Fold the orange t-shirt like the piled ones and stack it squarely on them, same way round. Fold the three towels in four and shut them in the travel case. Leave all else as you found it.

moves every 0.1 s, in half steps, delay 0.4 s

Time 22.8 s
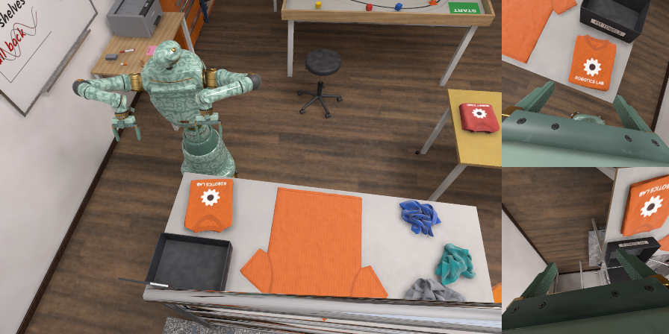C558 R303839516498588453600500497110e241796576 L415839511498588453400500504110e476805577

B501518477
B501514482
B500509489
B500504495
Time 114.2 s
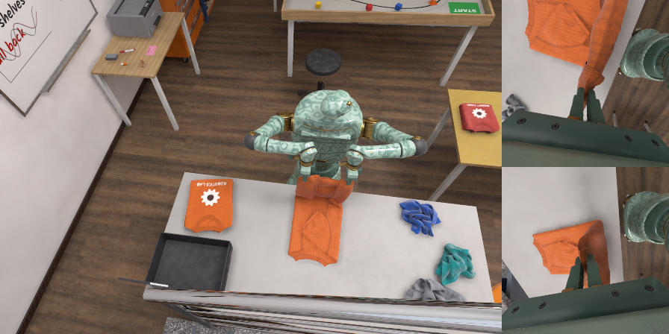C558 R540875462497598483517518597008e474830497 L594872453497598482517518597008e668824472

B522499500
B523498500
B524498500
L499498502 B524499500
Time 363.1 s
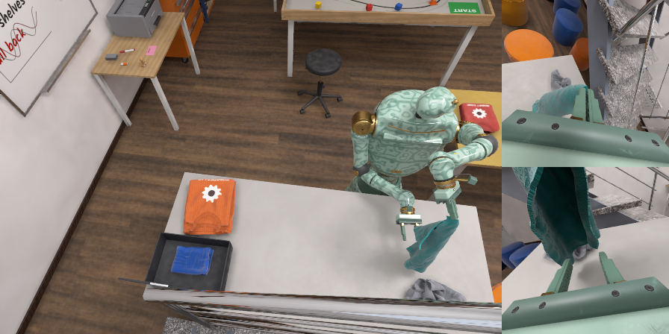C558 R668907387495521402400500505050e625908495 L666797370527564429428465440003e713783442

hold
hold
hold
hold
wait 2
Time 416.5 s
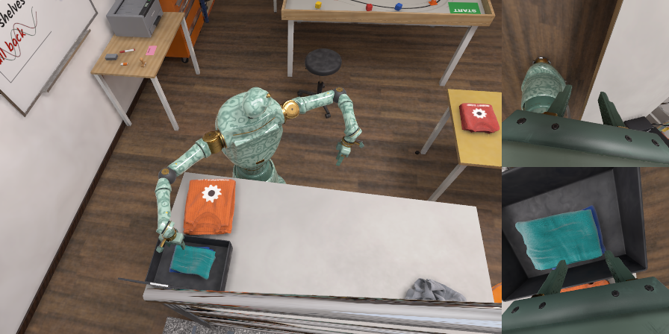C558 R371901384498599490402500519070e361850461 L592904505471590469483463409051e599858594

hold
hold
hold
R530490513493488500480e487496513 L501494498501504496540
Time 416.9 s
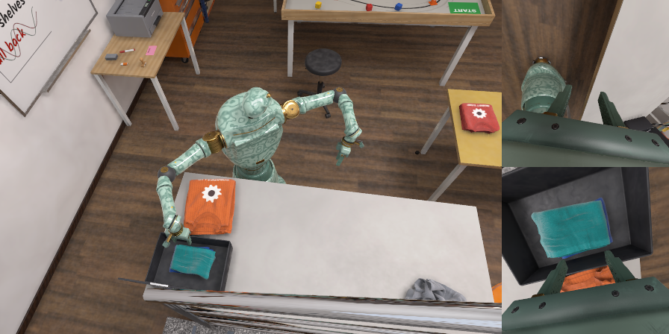C558 R379894387498599490402500519070e361848462 L592904505471590469482463409051e599858594

R560478526488478499500 L502488494501506491540
R573470535487472498500 L502484494502506489540
R574474533487472498500 L502486494505506489517
R574474530487470498500 L500486493505508489500
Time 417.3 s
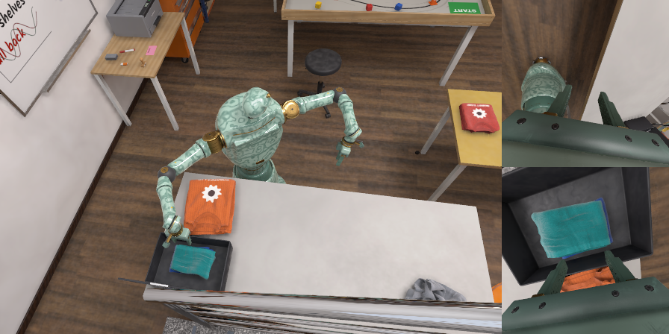C558 R379894387498600490402500519070e361848462 L592904505471590469483463409051e599858594

R573472532487470498500 L500484493504508491500
R573472535487472498500 L502484494504506491500
R574472533487472498500 L502484494502506489500
R575474531488472499500 L502486494502508489500
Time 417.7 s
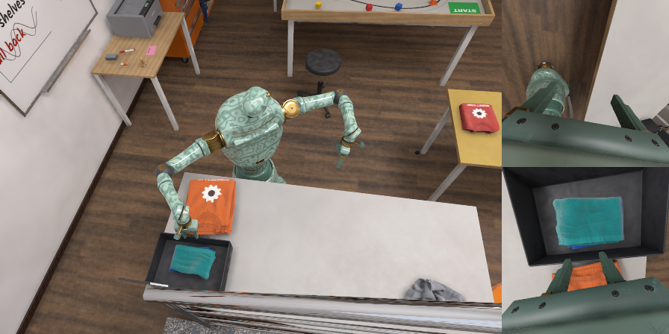C558 R393889393501598481400501501050e358848466 L592901503476593472476466409100e600859591

R573474532488470497494 L500486493504508491500
R568482536488470492500 L500486493504506491500
R558490539487470487500 L500484493504506491500
R554494541488468485500 L502484494502506489500
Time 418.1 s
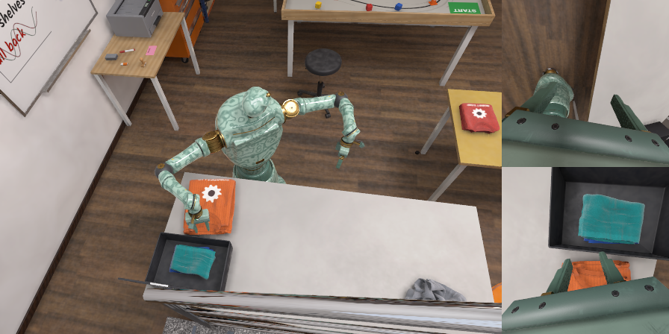C558 R409884399506596472402501480050e357848466 L592898502481595476469471409100e601861586

R554494541488468485500 L502484494502508489500
R555494540488468485500 L502484494505508489500
R557494541490468483500 L501484491505506489500
R555496540490468483500 L501486491502506489500
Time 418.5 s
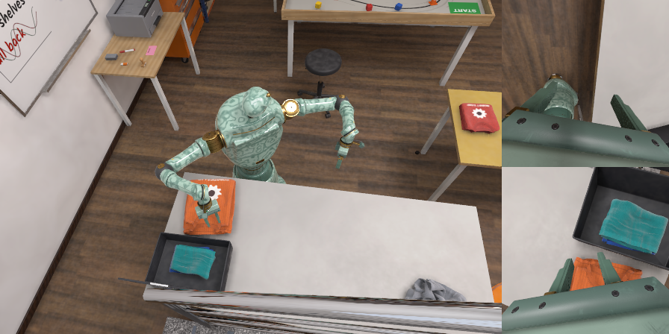C558 R423880407517592465409502460044e356848467 L593895500487597479462476411100e602862582

R555494540487468484500 L500486493502508489500
R555494540487468484500 L502484494504508491500
R555494540488468485500 L502484494504506491500
R555494540488468485500 L502484494504506491500
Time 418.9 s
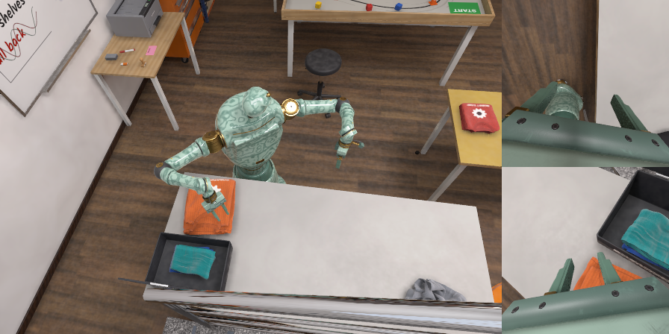C558 R435879415535586464421507439044e354850469 L593892499494598482456482412100e603862577

R556494542488468485500 L500484493502508489500
R556494542490468483500 L500486493502508489500
R555494540488468482500 L502486494504506491500
R555494540487468484500e507494493 L500484493504506491500e502494489
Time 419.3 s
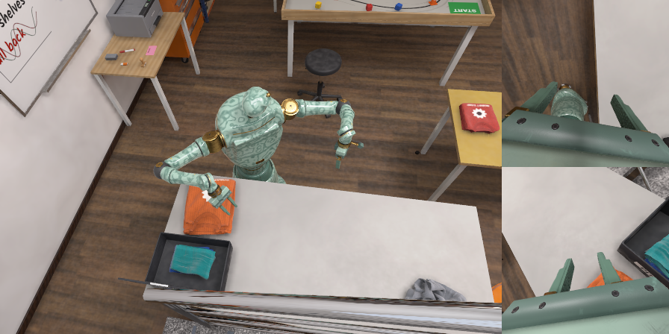C558 R447878423552578466438508422044e353851470 L593889497500599485450487414100e603862572

R555494540488468485500 L500484493504508491500e501498477
R555492540488468485500 L502484494505508489500e501494477
R552496537488470485500e515496478 L500486493504506491500e500488483
R532496524492480490500 L501490496502504494500e500488493
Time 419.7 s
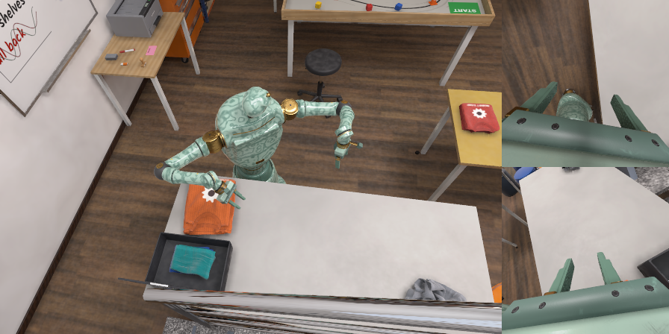C558 R459877432568569474458507409044e354851470 L593886496507599487445493417100e603860568

R509498511
R501500503 L499500502
R500498500
hold
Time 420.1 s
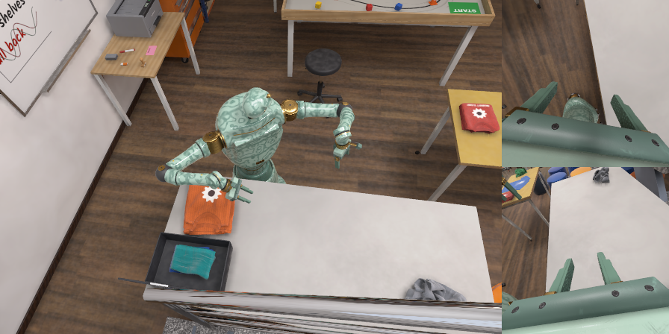C558 R470876440579559485480501402044e357851466 L594883494513599489441499419100e603859564

hold
hold
L499500502
hold
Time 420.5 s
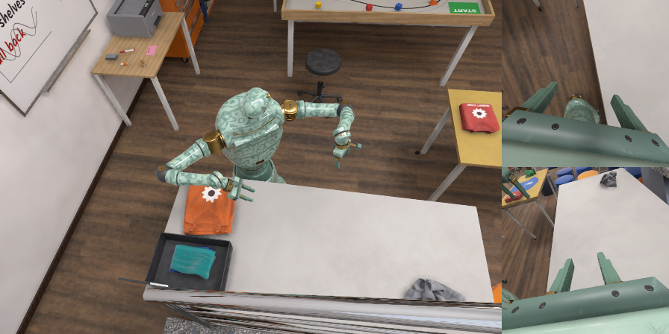C558 R472875441581558487484501401044e357850465 L594883494514598490440500420100e603858564

L499498502
L499498502
hold
B501502498
B502508494
B505516488
B508525481
B511534474
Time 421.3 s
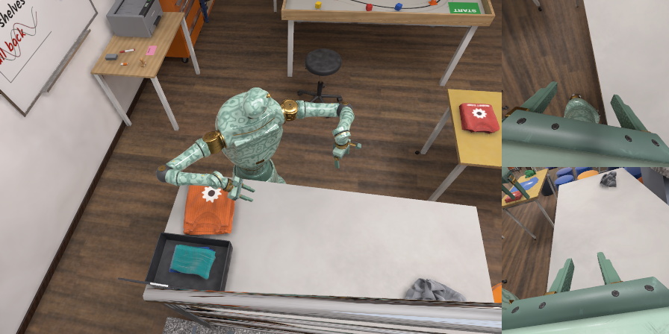C558 R472875441581558487484501401044e357850465 L593883494514598490440500420100e603858564

B514541468
B517548463
B519554458
B520559454
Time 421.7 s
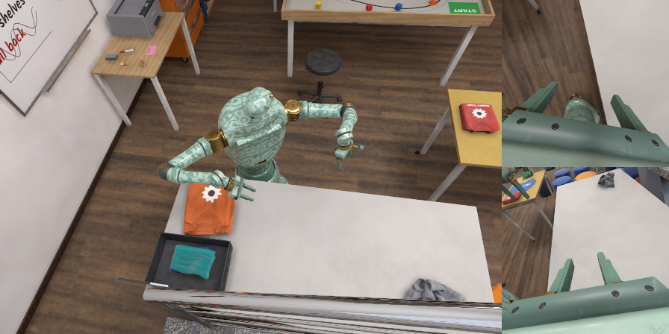C558 R474875442580557484480501402044e360850470 L597882491514598489438500422100e610858560

B522562451
B523565449
B524567447
B525568447
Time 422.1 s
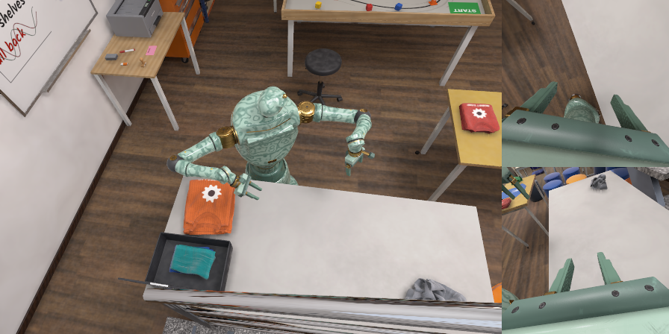C558 R482875443578557476470501405044e372850483 L609882478513598488430500429100e629858546

B525568448
B523566449
B522562451
B521558454
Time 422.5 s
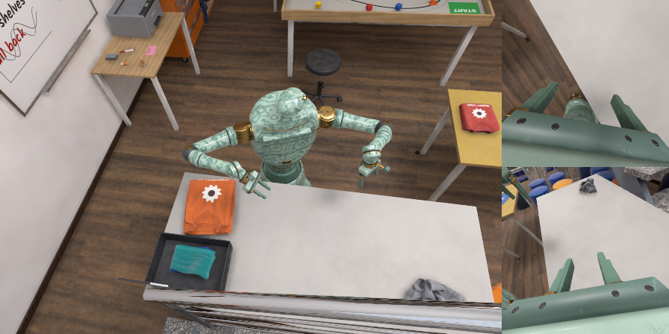C558 R492875443574558464456501410044e390850499 L624883460511598486420500440100e654858524

B519554458
B516548463
B513541469
B511533475
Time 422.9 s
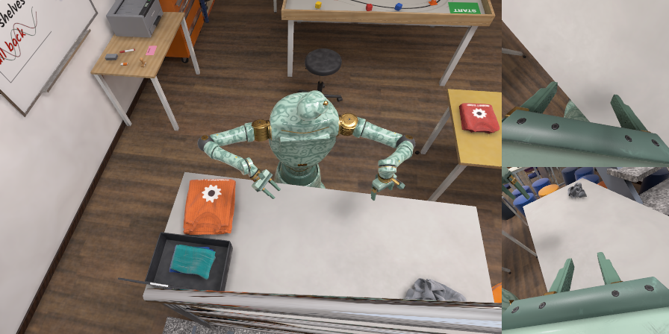C558 R504875442567558454443500418044e410850513 L636883438508598485412500453100e675858497

B508525480
B506516487
B503508494
B500504497
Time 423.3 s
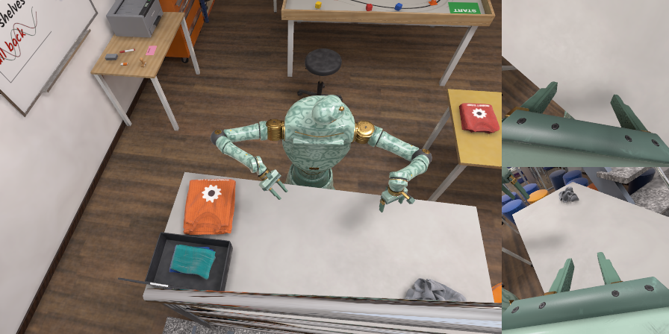C558 R512875440562558447434500425044e427850521 L643883421506598484407500463100e688858476

B498506495
B497512491
B496519487
B495524483
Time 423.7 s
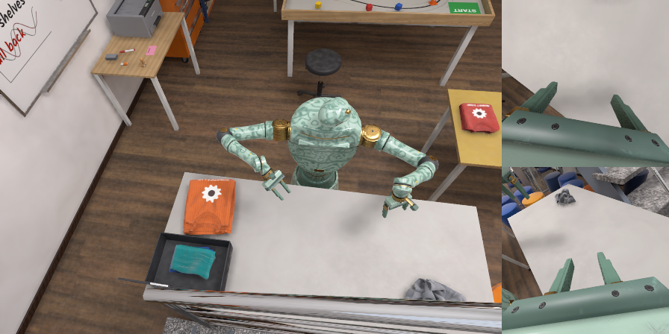C558 R515875439559558444431500427044e433850523 L645883415506598484406500467100e692858467

B493529478
B492534474
B492539471
B492543469
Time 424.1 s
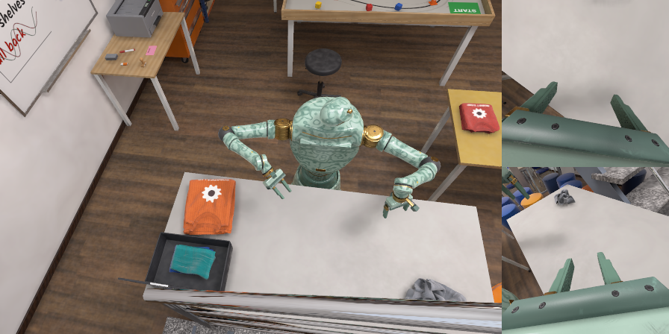C558 R516875441558557443430501429044e437850527 L646882413506598483405500469100e695858465

B491547466
B490550463
B489552461
B489554460
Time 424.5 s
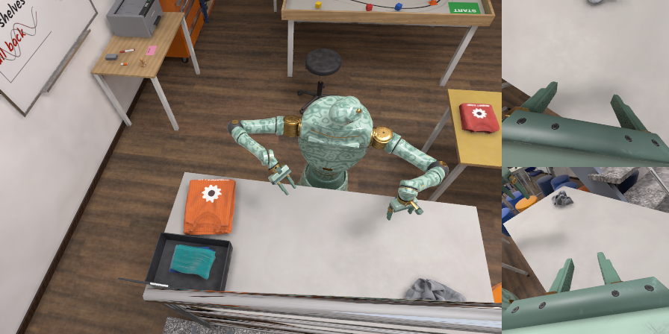C558 R523875446554557438425501434044e451850538 L651882410504598483403500476100e703858457

B489556459
B489558458
B489558458
B489557458
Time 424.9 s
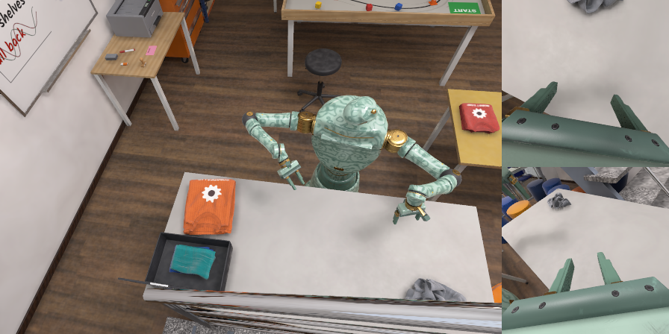C558 R534875453547558433418501443044e472850551 L657882403502598483401500487100e714858444

B489556459
B489554460
B489552461
B490550463
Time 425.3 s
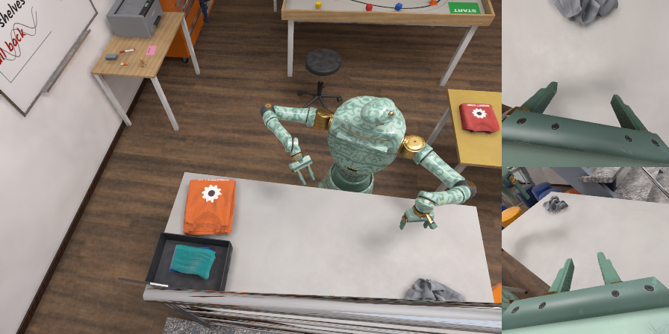C558 R548875458538558428412501453044e498850564 L663883394500598482400500499100e725858428

B491547466
B492543469
B492539471
B493534474
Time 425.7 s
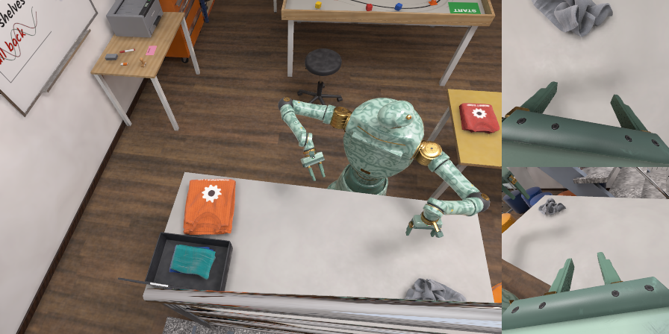C558 R561875463530558424407500464044e524850574 L668883385498598483401500511100e734858412

B493529479
B495524483
B496518487
B497512490
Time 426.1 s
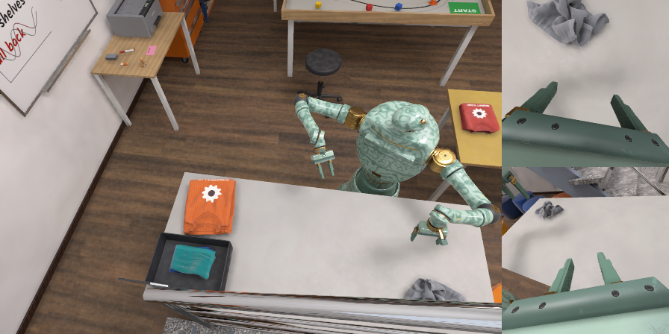C558 R572875465522558421404500473044e545850579 L671883377496598483402500520100e739858398

B498506495
hold
hold
hold
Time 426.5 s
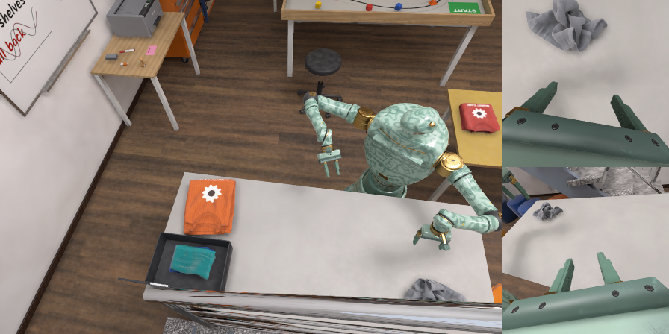C558 R578875466518558420402500478044e558850581 L673883373495598483403500526100e741858390

hold
hold
L513512473500502500500e514504504
L525526445500506500500e523514508
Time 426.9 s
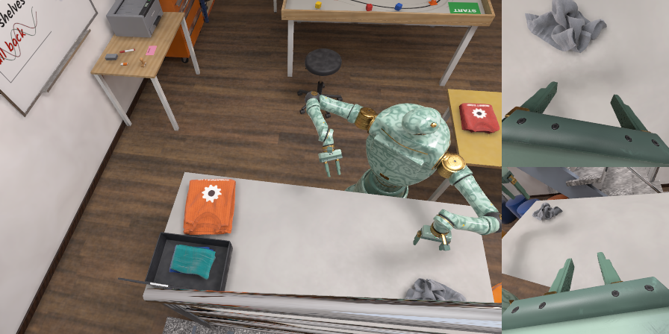C558 R579875466517558420402501479044e560850582 L673883372495598483404500526100e742858389

L531534429500508500500
L531534429497508501500
L530534431497506501500
L531532432497506501500
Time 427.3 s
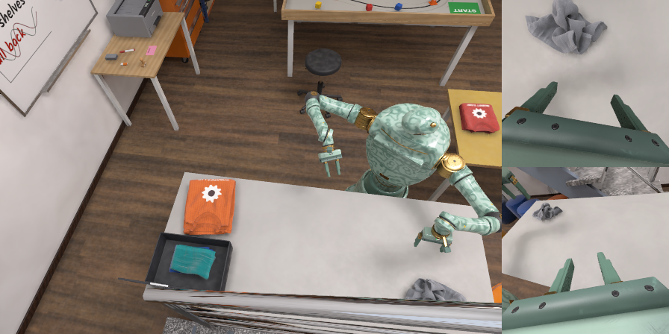C558 R579875466517558420402501479044e560850582 L674884368495598483404500527100e743858389

L530532431497508501500
L530532431497508501500
L530532431498508499500
L530532431498508499500e482528498
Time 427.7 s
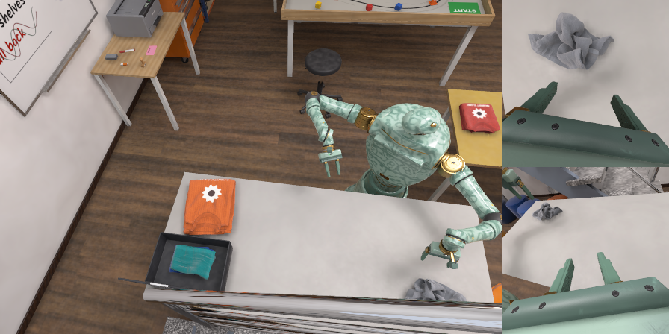C558 R579875466517558420402501479044e560850582 L680892353494598483405500533100e746863390

L530534431497508501500
L530534431497506501500
L530532431497506501500
L526530436497506501500
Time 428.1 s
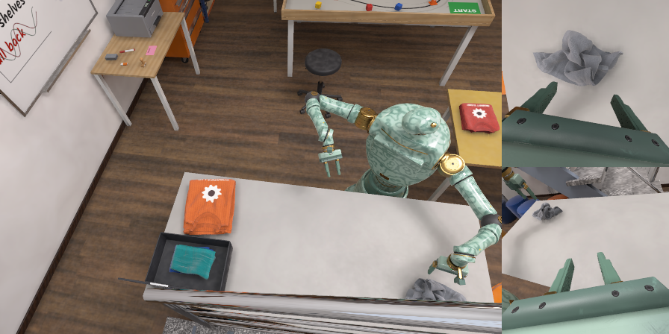C558 R579875466517558420402501479044e560850582 L686898338493598482408500538100e746867391

L516520458497504501500
hold
hold
hold
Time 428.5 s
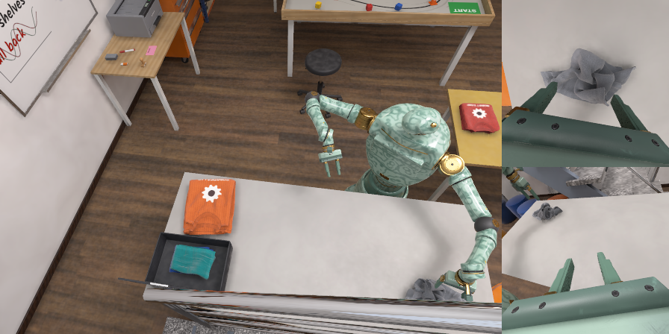C558 R579875466517558420402501479044e560850582 L692906324491598482410500543100e740871390

L500498500500500500500
hold
L494502508498496496460
L487508520493490488460
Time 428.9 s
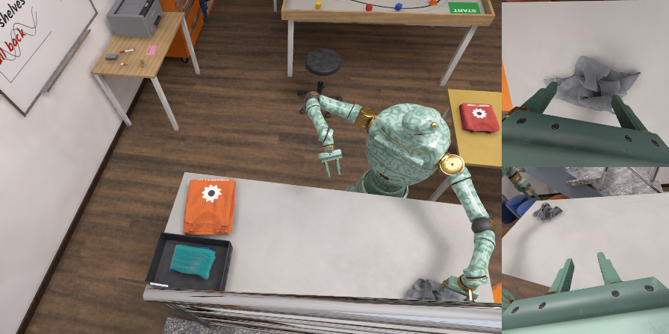C558 R579875466517558420402501479044e560850582 L694907320491598481410500544100e738872389

L480512530490486483460
L476514532488486482466
L477514530488484482500
L477514530489484481500
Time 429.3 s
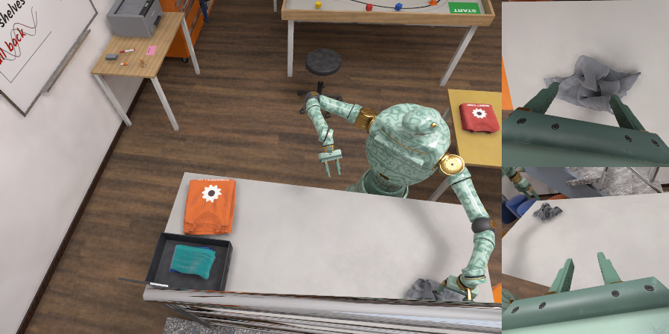C558 R579875466517558420402501479044e560850582 L693908321493598480409502542080e738872389

L477512530489484481500
L475512529488486482500
L477512530488486482500
L476514532491484482500
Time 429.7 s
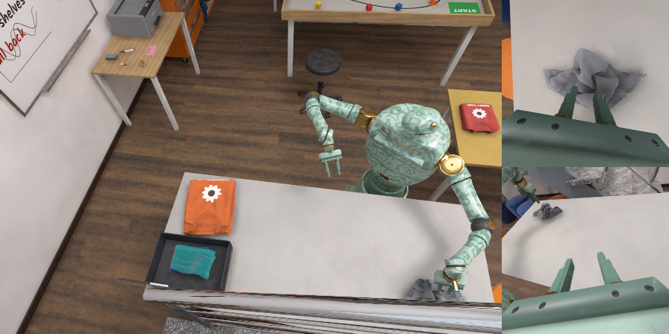C558 R579875466517558420402501479044e560850582 L688911328509595472406518531030e738874389

L477514530491484482500
L475516529491484482500
L476514532488484482500
L476514532488484482500e457490493
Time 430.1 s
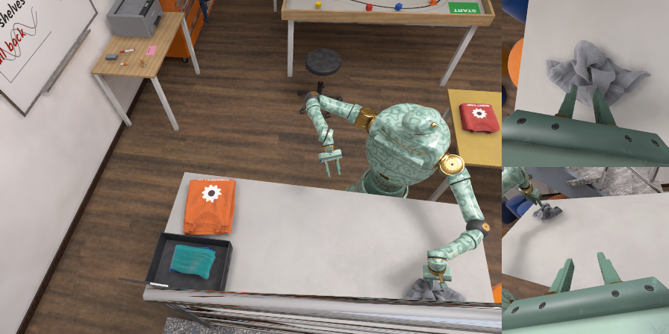C558 R579875466517558420402501479044e560850582 L683914334525590466407533518030e733876389

L482510524492488487500e466484494
L492504512497494493500
hold
hold
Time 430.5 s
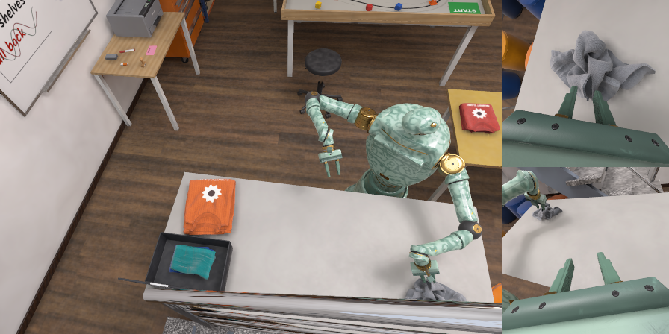C558 R579875466517558420402501479044e560850582 L678917341541583463411546504030e725877388

hold
L503500499491488506491
L507498500485476512500e508482496
L510498499483470515500
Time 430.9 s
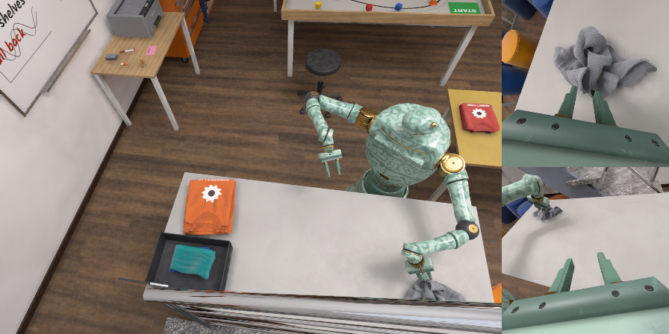C558 R579875466517558420402500479044e560850582 L676918343547580462413550500030e720875387

L509500497484472513500
L512510493490482508500
L516520491
L517526490
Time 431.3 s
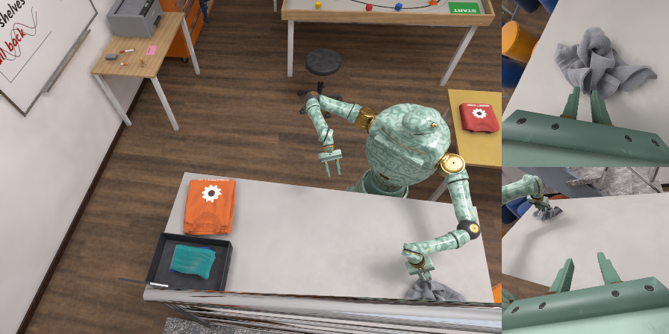C558 R579875466517558420402501479044e560850582 L677918343546580462412545486021e721873387

L517524490
L510514492
L504506498
hold
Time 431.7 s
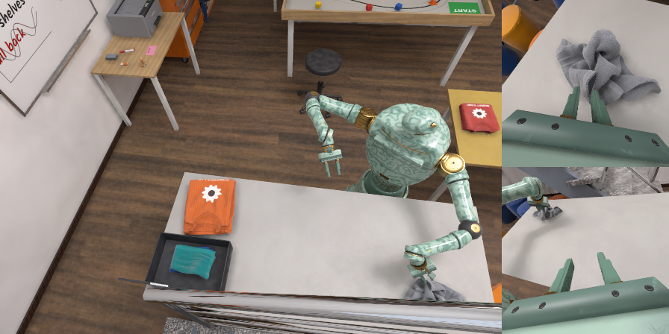C558 R579875466517558420402501479044e560850582 L680921341547580462412540474021e722873387

hold
L492482509
L484470513499500502504
L482474512
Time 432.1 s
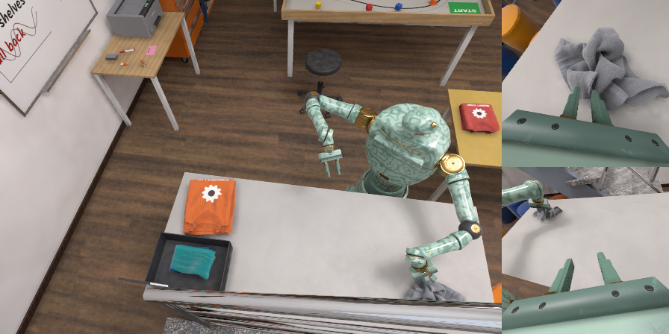C558 R579875466517558420402501479044e560850582 L682924340547580462412540475021e724875387

L487488505
L489496502
L491498499
L496498499
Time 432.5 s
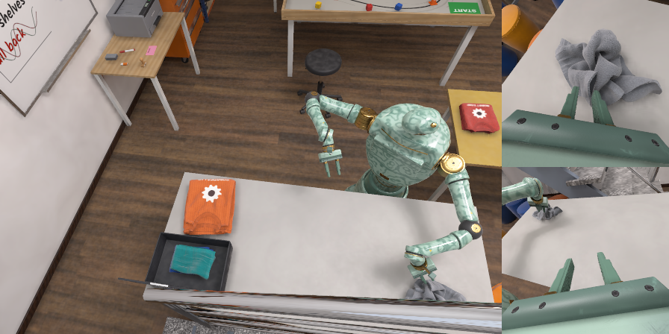C558 R579875466517558420402501479044e560850582 L679921341546580462411539474025e723874387

hold
hold
L507506497500500500496
L514514493
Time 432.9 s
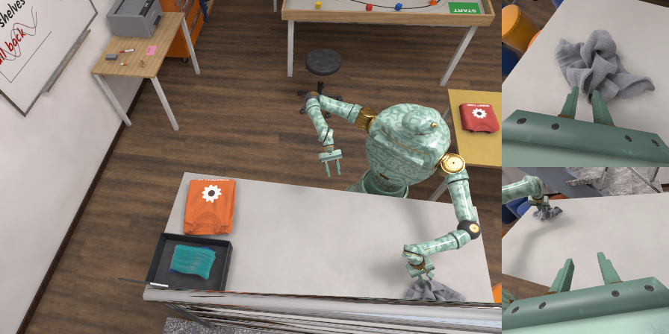C558 R579875466517558420402501479044e560850582 L677920342546580462412539474025e721873387

L516518494
L513516495
L509512494
L508510496
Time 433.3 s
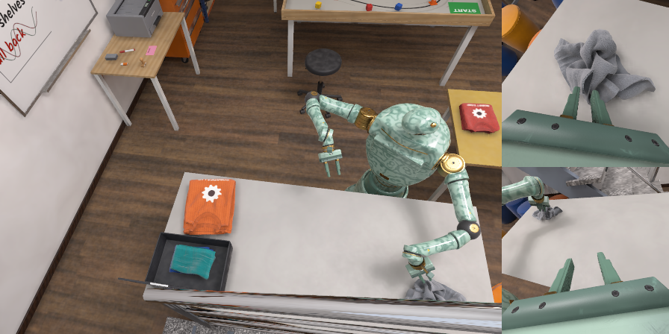C558 R579875466517558420402501479044e560850582 L678921341546580462412539474021e721873387

L504506498
L503502499
hold
hold
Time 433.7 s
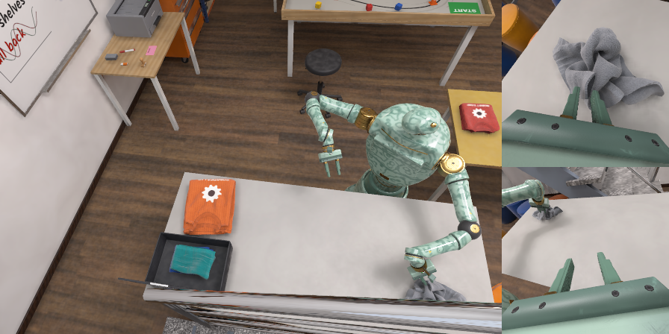C558 R579875466517558420402501479044e560850582 L680924340546580462412539474021e723875387

L500502500500500500491
L503504499500500500479
L503502499
hold
hold
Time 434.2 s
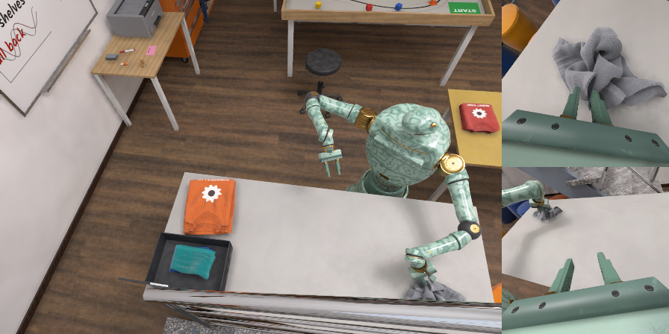C558 R579875466517558420402501479044e560850582 L681925340546580462412539474021e723875387

hold
hold
hold
hold
R503504499498500499506 L499476502
